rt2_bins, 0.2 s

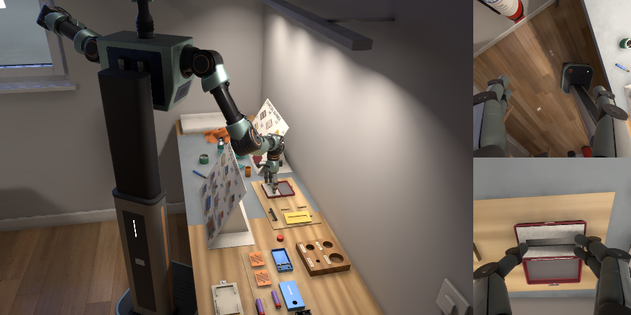R 324 -443 42, -1 0 -100, 83 56 0, 72, tips 0 -47 146, 12 43 147, -12 42 146. L 366 377 373, 0 0 -100, 0 -100 0, 126, tips 0 75 145, 12 -74 147, -12 -74 147. Base. Camera -1196 -839 1061, 82 31 -49, 36 -93 1

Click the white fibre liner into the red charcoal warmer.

0 128 128 127 128 128 128 101 128 129 127 128 129 128 128 128 128 128 128 128 128 128 128 0 128 128 128 128 128 128 128 128 128 128 128 128
